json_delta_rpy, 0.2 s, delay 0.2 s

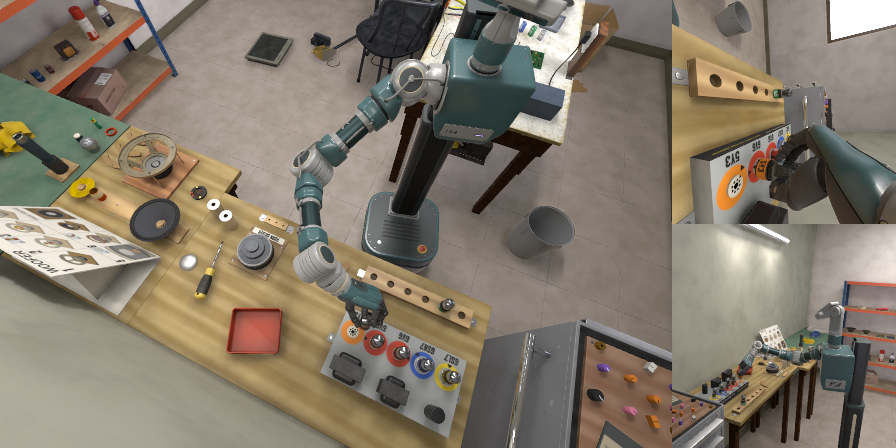R 641 -181 121, 61 21 -77, -31 95 1, 23, tips 15 26 124, 24 65 125, 6 64 125, -10 42 56, -22 41 51. Base. Camera 765 -242 891, -43 -7 -90, -18 98 1

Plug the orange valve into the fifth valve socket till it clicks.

{"arm": {"position": {"x": 3.1, "y": -4.2, "z": -5.2}, "rotation": {"roll": 0.0, "pitch": -0.2, "yaw": -0.6}, "grip": 0.09}}
